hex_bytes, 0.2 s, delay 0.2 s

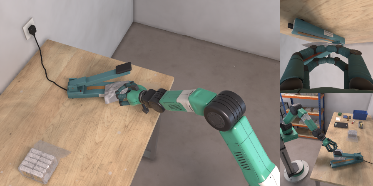R -58 1106 856, -65 52 56, -65 0 -76, 0, tips 19 -7 130, 18 7 130, -18 5 132, -18 -5 132. Camera 1214, 2 79 61, 100 -2 0

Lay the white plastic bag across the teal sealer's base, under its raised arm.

8177C892D7FF7F7800FFF800800800800800800800800800800800800
